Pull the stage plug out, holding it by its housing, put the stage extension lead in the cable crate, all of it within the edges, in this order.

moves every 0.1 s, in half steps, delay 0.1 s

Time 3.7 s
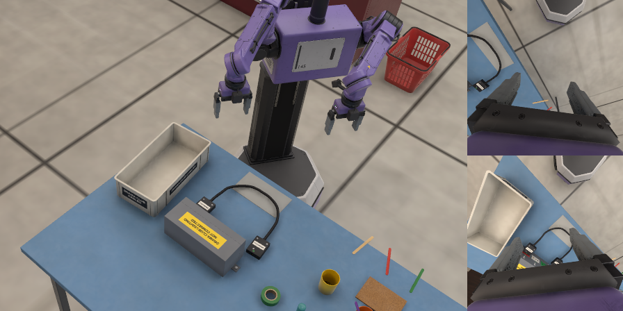C548 R526837599500600500596500527094e560760673 L622841592500600500596500527094e660783667

hold
R499510489498506500500
R495526472492516498496
R490546450488528497500
R486560433482536498500
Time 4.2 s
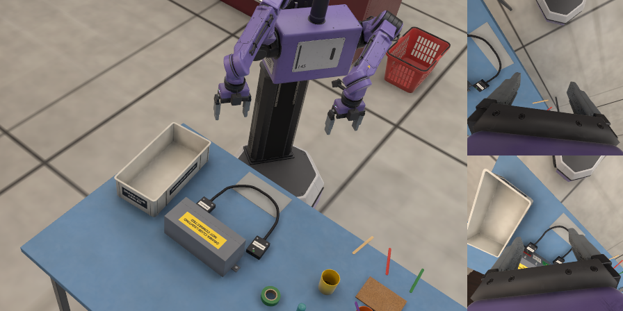C548 R526839597501600498598500522090e560760671 L622841592500600500596500527094e660783667

R482568425482542499500
R481572421479544501496
R481572421479544501500
R481572421477544502500
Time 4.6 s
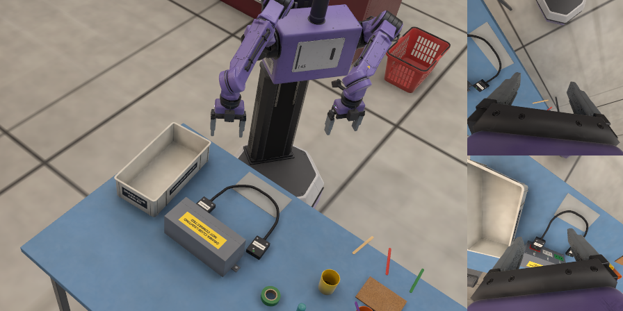C548 R523851584500599488600500498086e559763661 L622841592500600500596500527094e660783667

R481570421477544502500
R480572423478544505496
R479570420478544505500e519552431
R478570422480544507500e524558430
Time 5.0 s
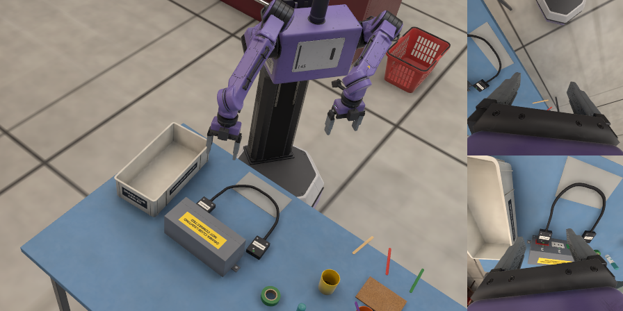C548 R519863571494597477596500473082e560769650 L622841592500600500596500527094e660783667

R479570420479544509500
R478572422481544512496
R476580424481540510500
R471592425483536510500
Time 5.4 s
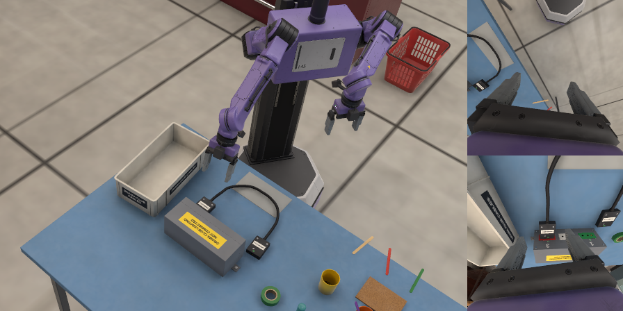C548 R516875558482594470586501450078e564780638 L622841592500600500596500527094e660783667

R468602432488526507500
R467608442
R472600456495506503500
R477582469
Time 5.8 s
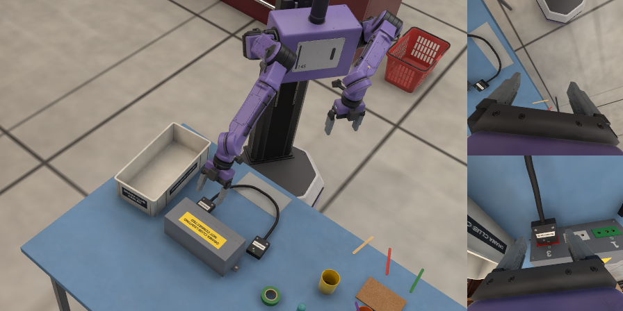C548 R510892547474591468578500438078e564795626 L622841592500600500596500527094e660783667

R484554480
hold
R499508496498500500500
R500502500
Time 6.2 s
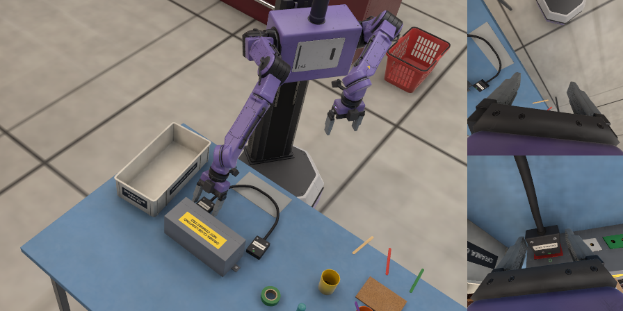C548 R508901544473591467578500437078e560804621 L622841592500600500596500527094e660783667

hold
hold
R500500500500500500460
R500500500500500500460
R500500500500500500460
